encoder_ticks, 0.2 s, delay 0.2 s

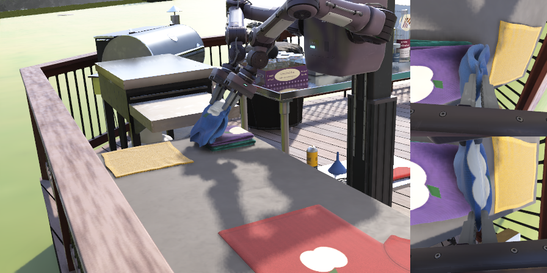R joints 115 57 -125 128 -49 -28 60, 500 -181 952, 58 12 -81, 81 0 58, 7. L joints 111 2 -115 105 -62 -22 102, 499 -67 952, 58 -11 -81, 81 4 58, 7. Torso joints 719. Base. Camera 1192 1460 1375, -35 -89 -30, -92 39 -7
3357,2698,624,3505,1489,1735,2728,7,3316,2072,739,3242,1345,1799,3208,7,719,0,0,2048

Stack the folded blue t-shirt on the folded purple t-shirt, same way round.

3301,2735,652,3539,1493,1678,2705,7,3305,2056,732,3270,1332,1763,3251,4,719,0,0,2048
